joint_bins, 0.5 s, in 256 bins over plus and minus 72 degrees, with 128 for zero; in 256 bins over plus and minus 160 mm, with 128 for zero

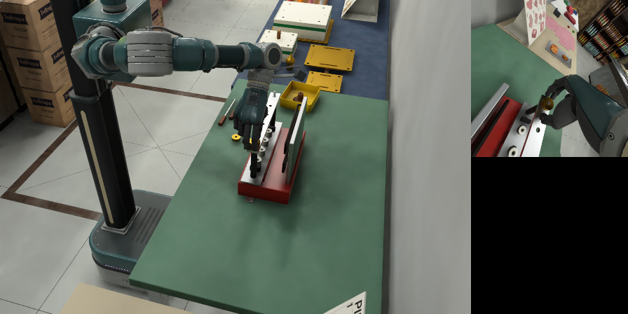R joints 119 34 -124 95 -89 105 -34, 540 -227 194, 0 -3 -100, -7 -100 3, 39, tips 15 20 124, 23 73 125, 6 74 125, -10 40 66, -22 39 60. Torso joints 643. Base. Camera 733 -1131 918, -20 74 -65, 96 27 1

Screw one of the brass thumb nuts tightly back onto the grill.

136 160 128 162 88 84 44 102 128 128 128 128 128 128 128 128 128 128 128 128 128 128 128 129 128 128 128
